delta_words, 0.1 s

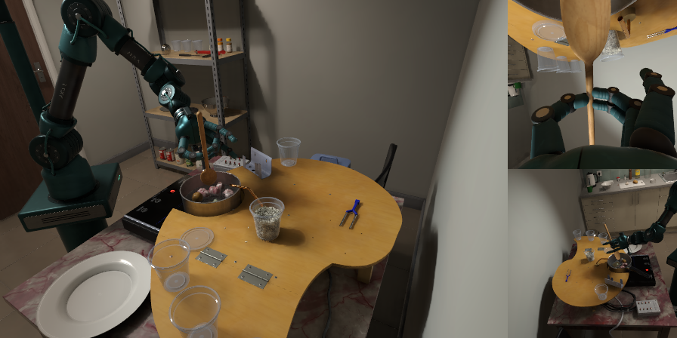R -143 350 728, 46 43 -78, 89 -13 45, 4, tips 0 -15 129, 35 78 145, 12 7 131, -12 7 131, -35 78 145. Camera 634, -2 48 88, 100 5 0

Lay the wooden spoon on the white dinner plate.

R up 17 near 6 tipaway 3 cw 1 close 4t500515490i500500500m500485488r500487491l500500500
